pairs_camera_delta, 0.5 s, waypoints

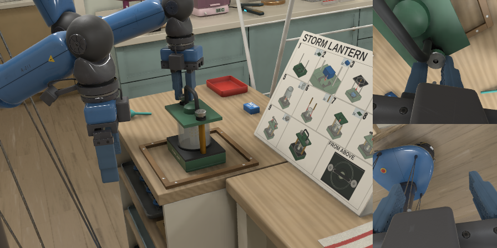R -135 66 817, 9 91 40, 10 39 -92, 94. L -4 -75 1148, 7 91 40, -93 -8 36, 23. Base. Camera 539, -8 -91 -40

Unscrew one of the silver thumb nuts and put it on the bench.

R: position x=+0 y=+0 z=+0 | L: position x=-10 y=+2 z=-1 rotation rx=-4.9 ry=-60.6 rz=-26.9 grip=-8 | base forward=+0 left=+0 turn_left=+0.0
